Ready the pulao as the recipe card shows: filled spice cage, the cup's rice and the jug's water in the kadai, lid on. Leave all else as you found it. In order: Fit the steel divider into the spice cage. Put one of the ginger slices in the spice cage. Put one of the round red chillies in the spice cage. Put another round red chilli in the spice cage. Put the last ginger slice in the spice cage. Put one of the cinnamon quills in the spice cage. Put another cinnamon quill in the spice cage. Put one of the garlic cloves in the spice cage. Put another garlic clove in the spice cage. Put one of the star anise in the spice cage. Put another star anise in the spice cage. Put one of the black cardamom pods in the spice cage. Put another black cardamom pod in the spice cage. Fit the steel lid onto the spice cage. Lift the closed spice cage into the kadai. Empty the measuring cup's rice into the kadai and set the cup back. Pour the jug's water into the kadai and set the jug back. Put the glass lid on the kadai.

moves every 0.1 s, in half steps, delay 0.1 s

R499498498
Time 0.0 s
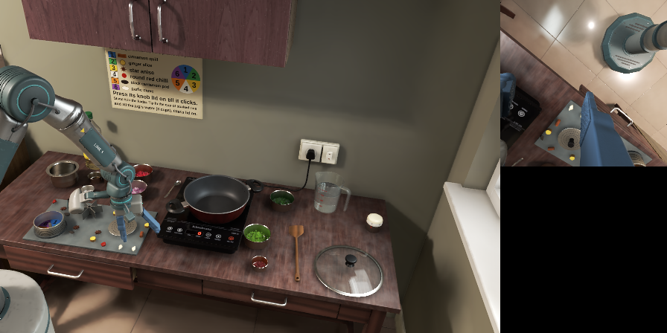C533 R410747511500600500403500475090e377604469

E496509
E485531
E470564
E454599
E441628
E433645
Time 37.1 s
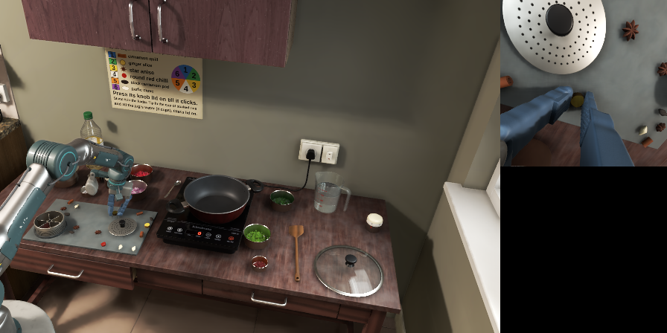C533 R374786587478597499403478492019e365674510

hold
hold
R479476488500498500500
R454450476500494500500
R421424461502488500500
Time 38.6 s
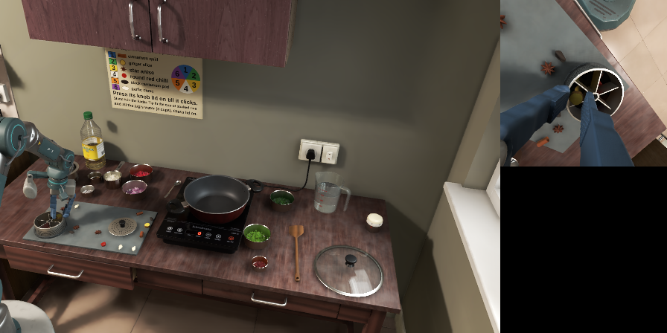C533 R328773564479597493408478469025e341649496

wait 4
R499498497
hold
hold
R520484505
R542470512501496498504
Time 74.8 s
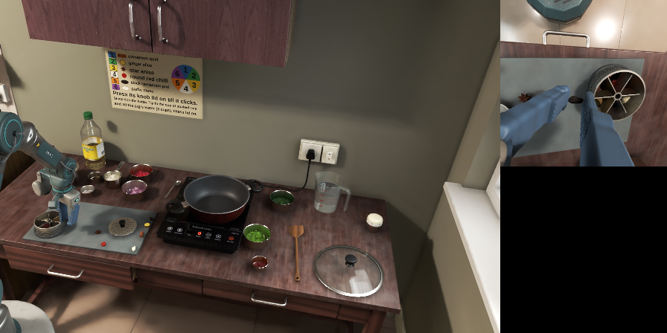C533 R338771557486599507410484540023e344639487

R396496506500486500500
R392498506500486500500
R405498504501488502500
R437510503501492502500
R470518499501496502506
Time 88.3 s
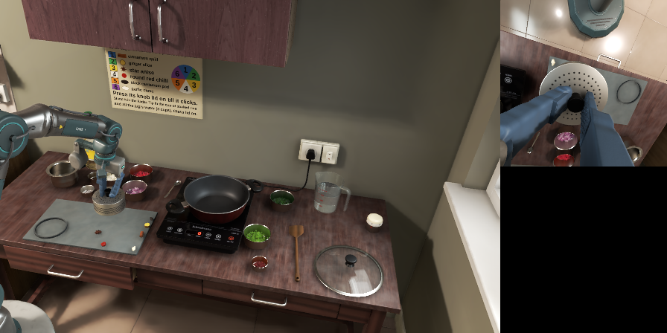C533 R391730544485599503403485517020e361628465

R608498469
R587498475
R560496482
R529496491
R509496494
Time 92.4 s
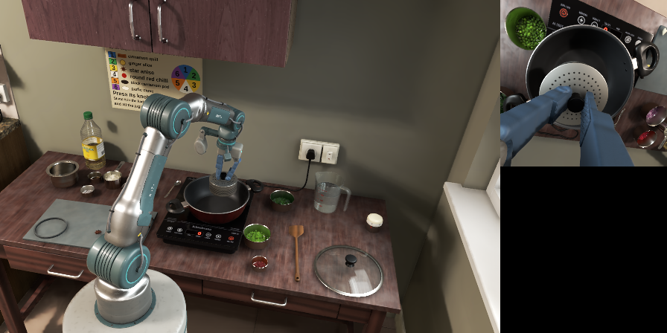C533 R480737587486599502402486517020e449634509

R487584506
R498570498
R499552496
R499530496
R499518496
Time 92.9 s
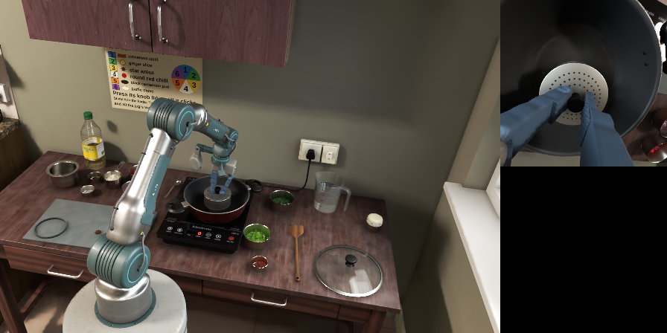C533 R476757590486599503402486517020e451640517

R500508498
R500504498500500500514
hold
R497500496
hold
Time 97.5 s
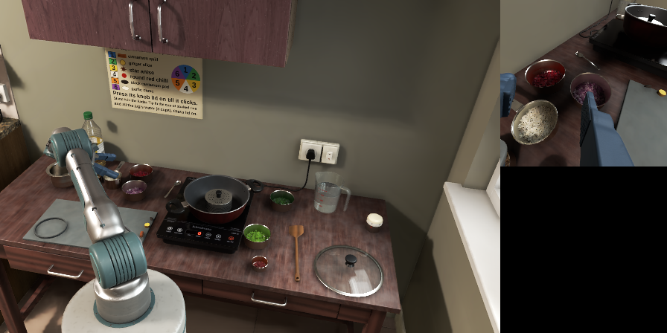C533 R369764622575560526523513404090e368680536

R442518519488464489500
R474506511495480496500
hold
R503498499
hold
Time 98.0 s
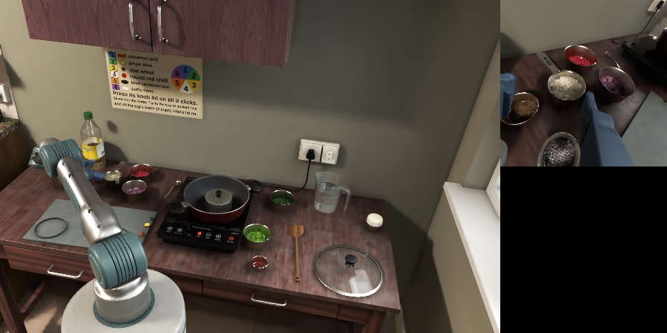C533 R356769626571557541550500413090e362687534

hold
hold
R505496498
hold
hold
R503496499
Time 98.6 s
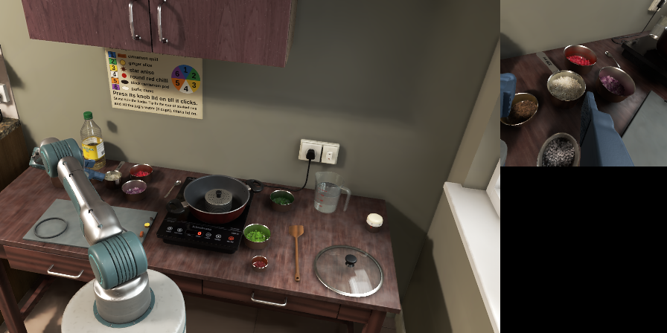C533 R356769626571557541550500413090e362687534

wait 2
R513506498
R522516501
R534526505
R539532508
R540530511
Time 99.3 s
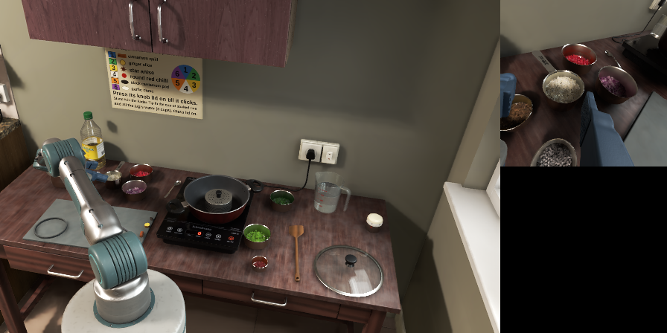C533 R361773627571557541550500413090e364687536

R536524513
R533522514
R532520513
R524516511
R517510510500500500500
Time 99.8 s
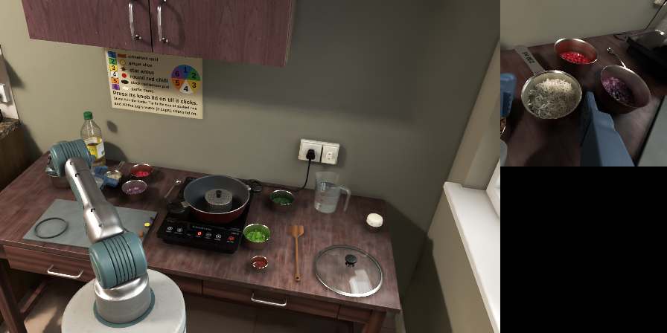C533 R368780631571557541549500413090e367690539

R510504508
R504500505
hold
R500496500
R501496498500500500472
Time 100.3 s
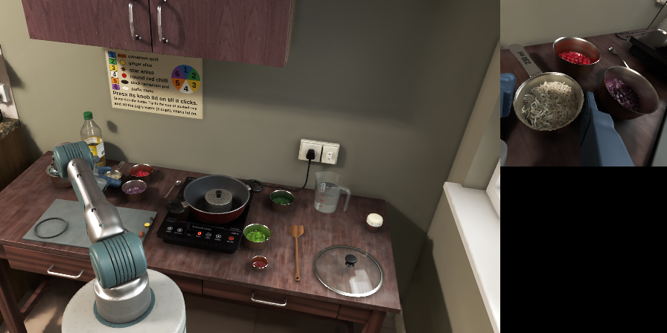C533 R370782633571557540549500413090e368692540

hold
hold
hold
hold
hold
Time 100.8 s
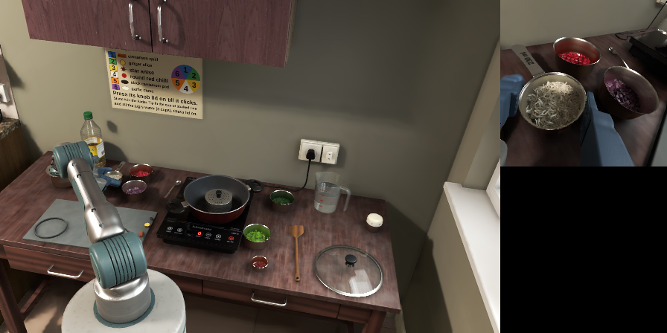C533 R370781633571557540549500413082e368692540

R503496499
R503492499
R503486499
R503468499
R501450498
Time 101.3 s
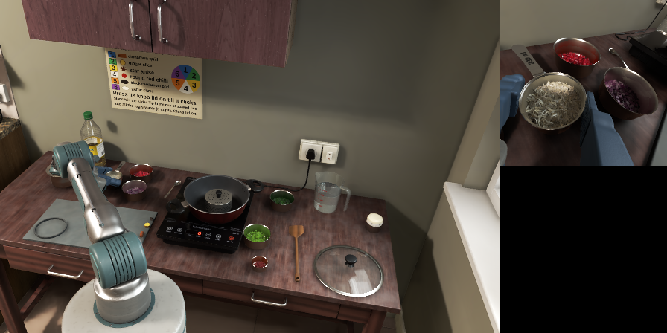C533 R370781633571557540549499413082e368691540

R501420498
R502398497
R508382493502504501500
R520378486500506500500
R543380469500514500500
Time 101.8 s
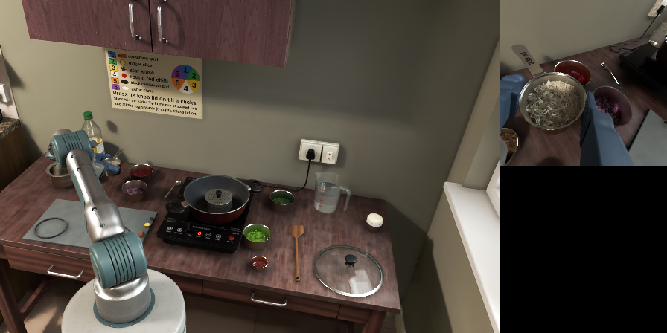C533 R370761632571557540549500413082e370678536

R567390452500522500500
R582422441500528500500
R589456440500530500500
R590484437500530500500
R591494436500530500500
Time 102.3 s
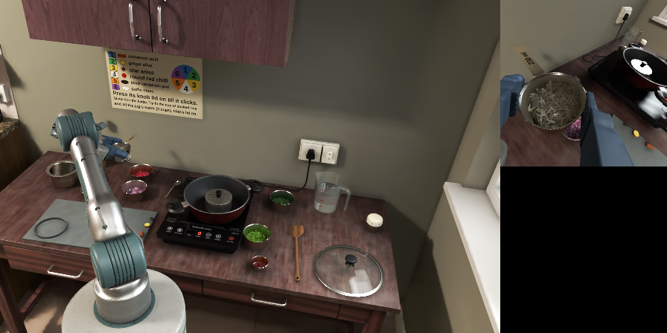C533 R386738621577558526533500405082e379660530

R591498436500530500500
R592498439500530500500
R592498439500530500500
R592498439500530500500
R591500441502530500500
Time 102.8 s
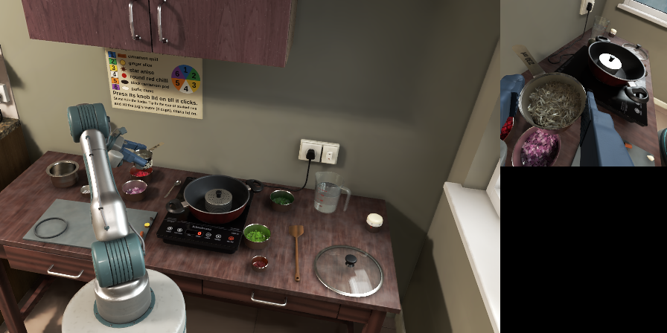C533 R409737606581558506507500400082e390651528

R591500440502530500500
R592500441500530498500
R593498441500530500500
R591498443500530500500
R593496443500530500500
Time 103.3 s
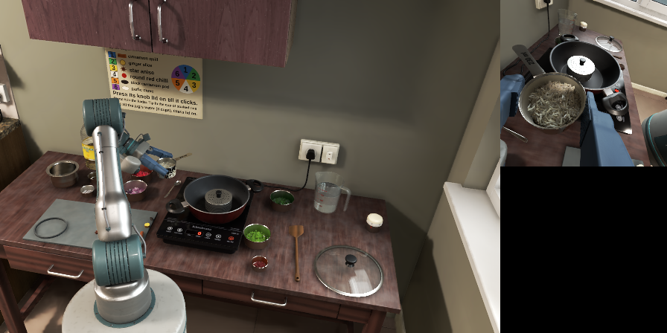C533 R432738591580558484481500402082e402645526

R591500444503530505500
R590500445509528514500
R585498447513528525500
R576498454516524532500
R550500471519516535500
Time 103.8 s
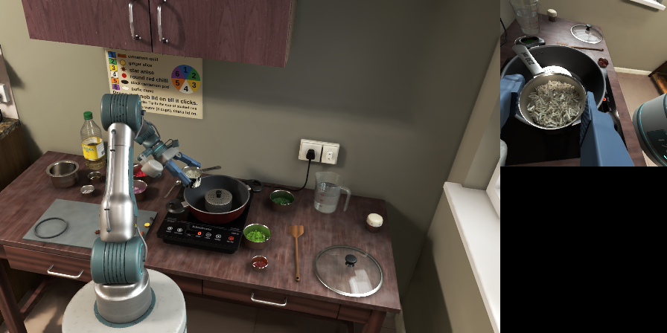C533 R455738577567566467456500410082e417639522

R522500486521508534500
R501498495518502527500
R496496498511502519500
R497496499506500510500
R500496500
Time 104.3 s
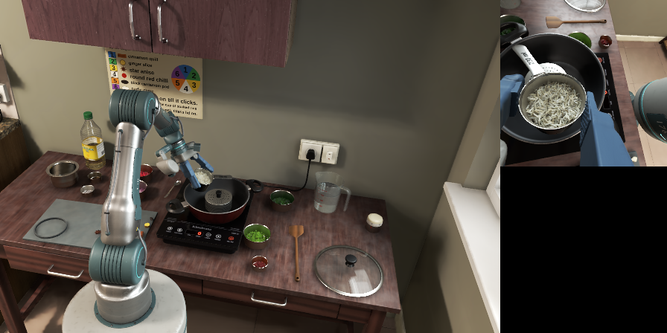C533 R462739574543586474449499414082e427631511

R499496498502500499500
hold
hold
hold
hold
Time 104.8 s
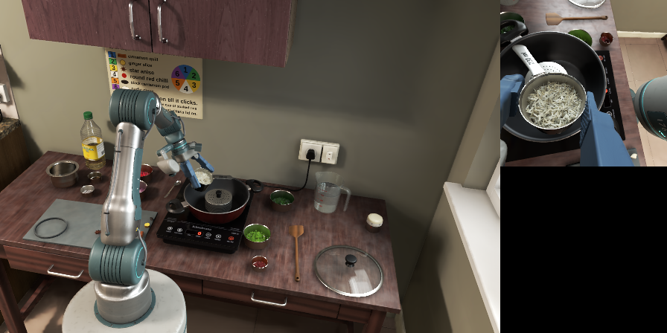C533 R462739574543587474449500414082e427631511

R498496497
R495498496
hold
hold
hold
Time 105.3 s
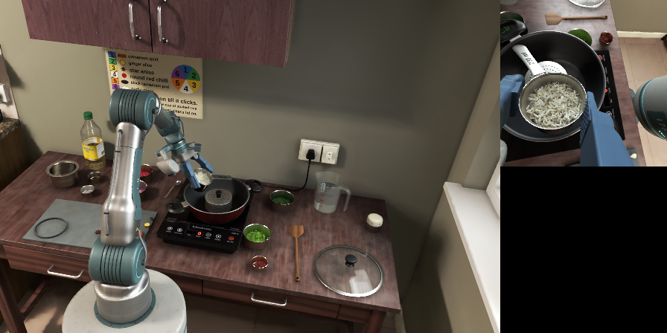C533 R462739574543587474449500414082e426631511

R499494498508500509500
R500490496513500522500
R503486494522500538500
R503486494528500548500
R505484493534500554500
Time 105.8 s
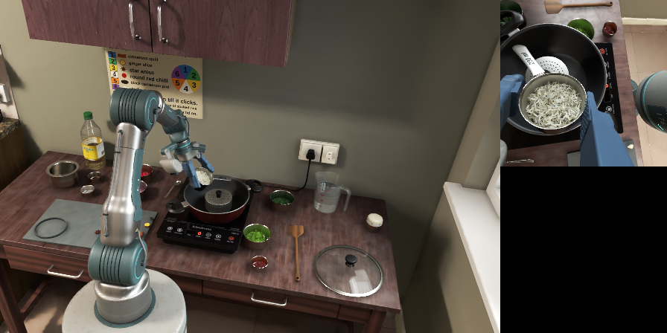C533 R462738573526595484450499414082e431626502

R507484492535502556500
R509482492535502556500
R511484491534502554500
R511486491534500554500
R512488489531500554500
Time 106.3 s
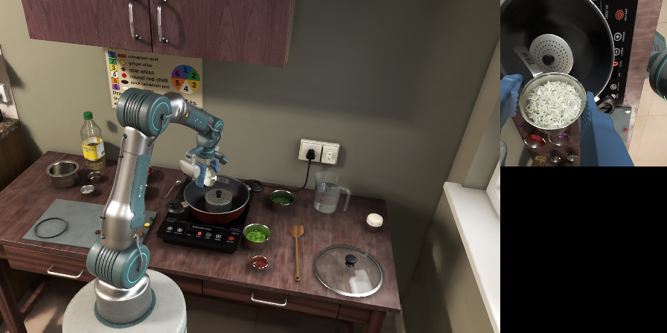C533 R464734572477597513450500414082e441624491

R511488491529502550500
R511490491528502544500
R509492492526500541500
R508492491522500538500
R508494491522500538500
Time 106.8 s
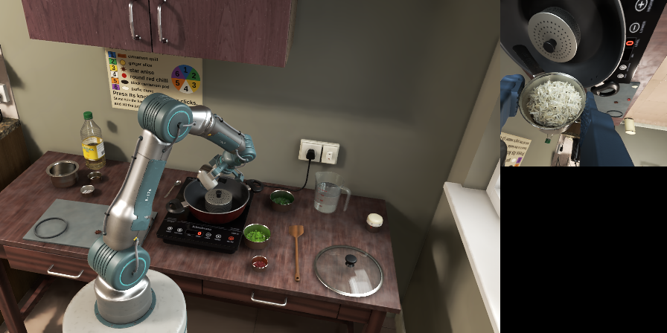C533 R468732570442574534450500414082e455628492

R508496491522500538500
R508498491524500537500
R508498491522500536500
R509500491520500535500
R509502491519500535500
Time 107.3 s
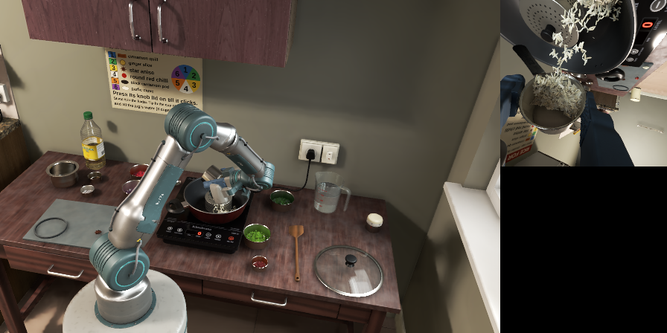C533 R470732569424547545449501414082e468635496

R507504492519500535500
R507506492520500532500
R507508492520500532500
R507508492519500531500
R505506493515500526500
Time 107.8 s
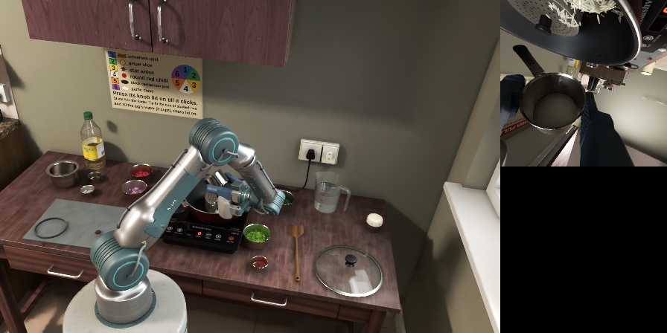C533 R473734567414511551449500414081e485652502

R502502495509500518500
R499500496506500509500
R499498496503500503500
hold
hold
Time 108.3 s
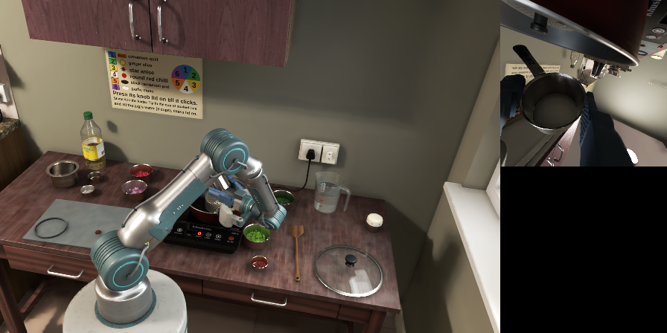C533 R474735567414498551449500414081e488656504

hold
hold
hold
R494492501494500488500
R490488503484500475500
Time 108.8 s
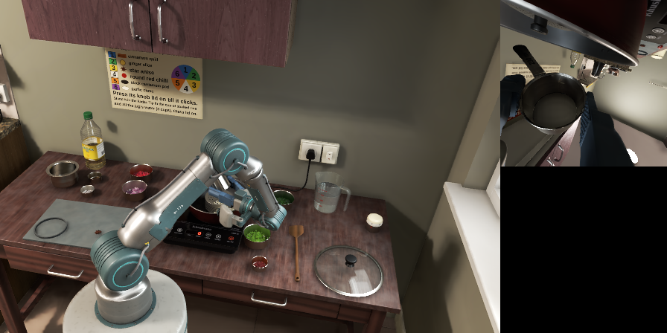C533 R474735567414498551449500414081e488656504

R484482501488500451500
R481482507467500443500
R480486510464498435500
R480492509463498434500
R483498510462500434500
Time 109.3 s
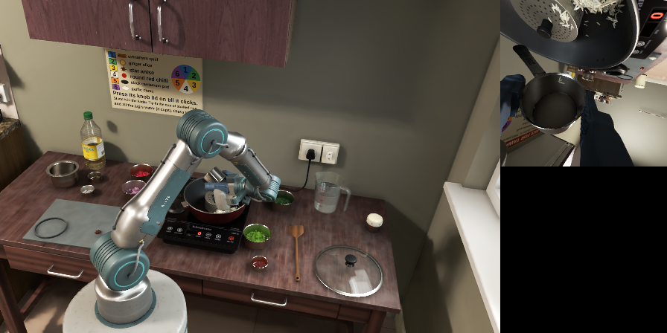C533 R470732569424547544450499414081e465634495

R482500508462500434500
R482502508463500433500
R483504507463500433500
R483506507462500434500
R483508507463500436500
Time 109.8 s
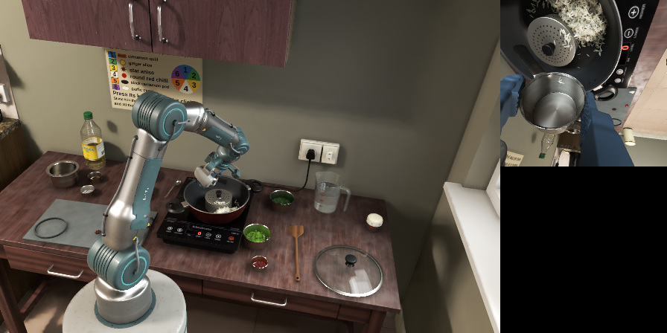C533 R465734571465592519449499414081e442624492

R486510508464500435500
R489512504463500433500
R493512504462500434500
R495512503462500434500
R496510500462500434500
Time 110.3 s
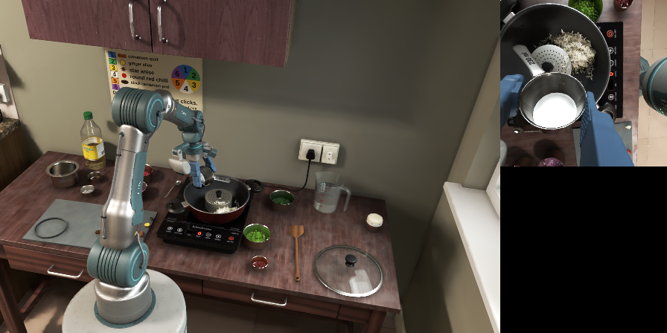C533 R462737573515598490449500414081e432626500

R491504501463498433500
R470496513466490434500
R446492527469482439500
R420494542477476455500
R408496549486472473500
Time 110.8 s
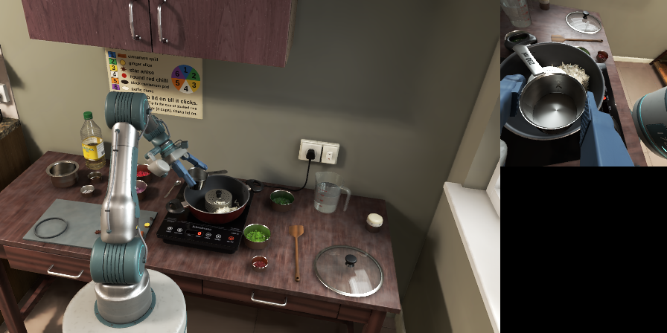C533 R454738578569564468457500410081e414641524

R401496554495468489500
R401496555499468498500
R401498559500468500500
R402500560500468500500
R402500560500468502500
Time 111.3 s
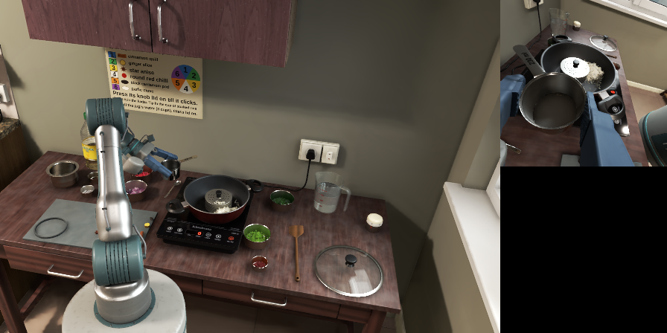C533 R432737591581557484481500402081e401646527

R403498559502468502500
R404498559502468502500
R406498562500468500500
R406498563500468500500
R406498564500468500500
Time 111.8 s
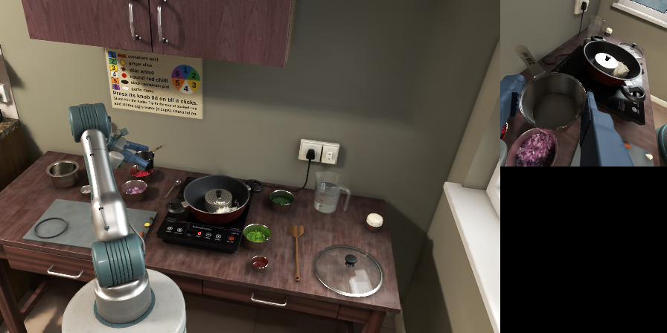C533 R404738609582557509512499401081e386654529

R408498563502468502500
R407500564502466502500
R408518567502466501500
R412542566500468500500
R429574556500474500500
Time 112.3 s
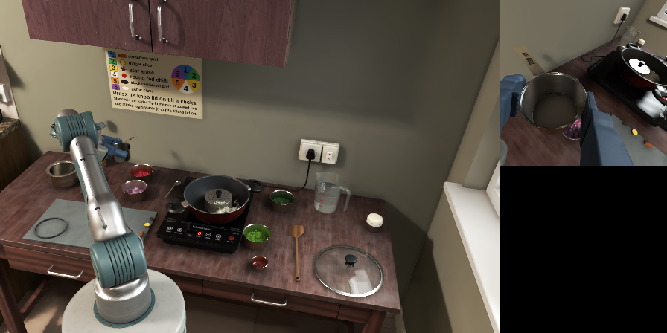C533 R381739624576557530536500407081e377663531

R451598539502480501500
R477612520
R494614506
R504610500499498502500
R505598498
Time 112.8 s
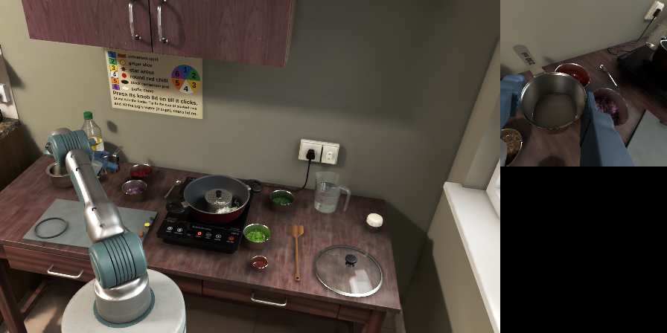C533 R369763633572557540549500413081e369681537

R505570498
R504544498
R503522499
R503512499499500502510
R503502499
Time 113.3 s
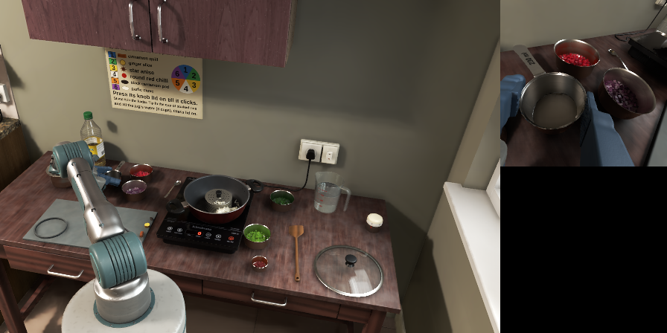C533 R370781633572557540549500413081e367692540

hold
hold
hold
hold
hold
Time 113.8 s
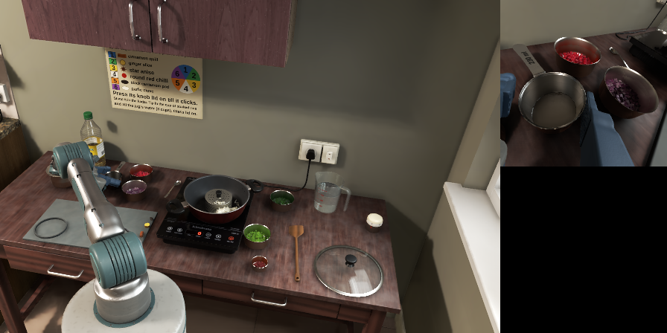C533 R370781633571558540549499413090e367692540

hold
R505498499
hold
hold
hold
R503496495
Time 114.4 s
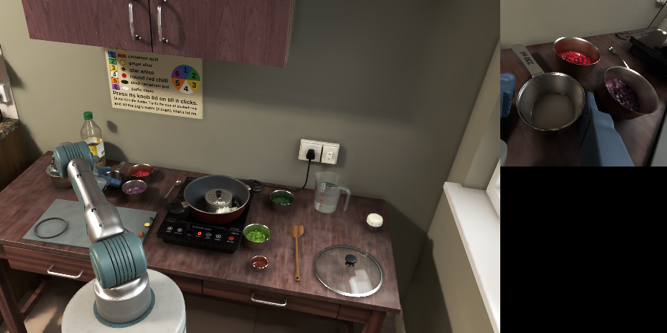C533 R370781633571558540549499413090e368692540

R502494492
R493488489
R481480485
R465468476
R457456471
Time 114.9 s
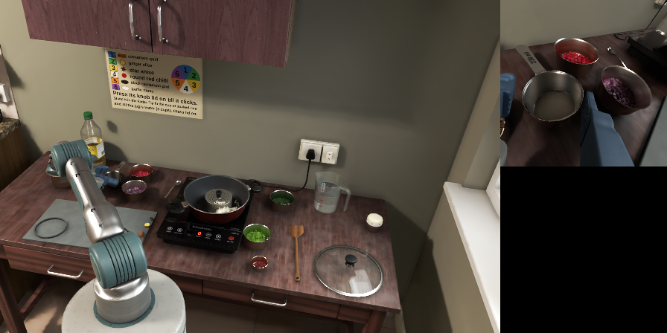C533 R366778630571558540549499413090e366689538

R458438469
R472420472
R489402475
R503392479
R508386482
